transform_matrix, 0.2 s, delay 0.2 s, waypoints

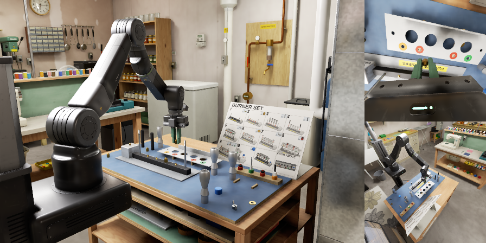R 628 127 111, 0 0 -100, 28 -96 0, 14. Base. Camera -365 -853 524, 71 67 -22, 68 -73 -2
matrix: 0.959 0.283 0.001 0.628 0.283 -0.959 -0.003 0.127 0.001 0.003 -1.000 0.111; gripper: 0.014
base: 0.000 0.000 0.000

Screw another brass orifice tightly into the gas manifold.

matrix: 0.959 0.284 0.001 0.536 0.284 -0.959 -0.002 0.145 0.000 0.002 -1.000 0.094; gripper: 0.010
